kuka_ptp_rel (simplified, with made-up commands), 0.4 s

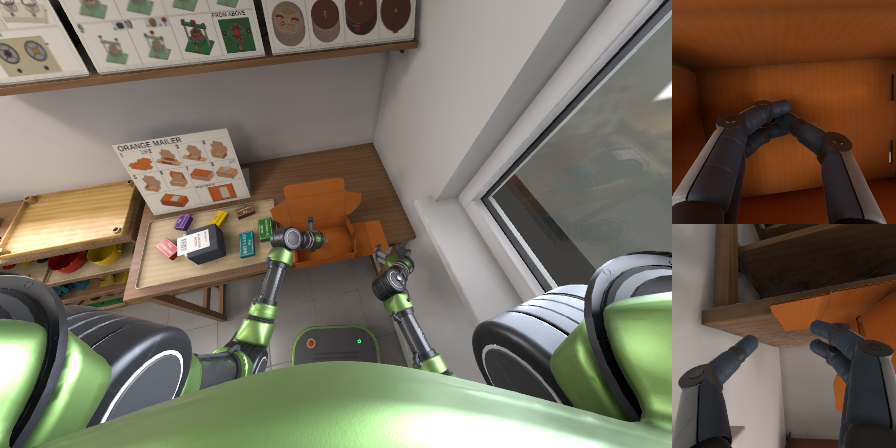R joints -19 -29 116 -58 -65 -39, 437 -218 875, 77 5 -63, -6 100 1, 56, tips 0 -37 145, 12 36 146, -12 36 147. L joints -13 -7 103 39 -68 89, 495 62 838, 39 -4 -92, 0 -100 5, 0, tips 0 0 142, 12 -2 144, -12 0 140. Torso joints 676. Base. Head -2 60. Camera 95 -2 1665, 50 -2 -87, -3 -100 0

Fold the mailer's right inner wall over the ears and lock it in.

R: PTP_REL {A1 4.08, A2 -1.84, A3 -4.19, A4 -8.49, A5 6.42, A6 11.18}
R: GRIP(55.8)
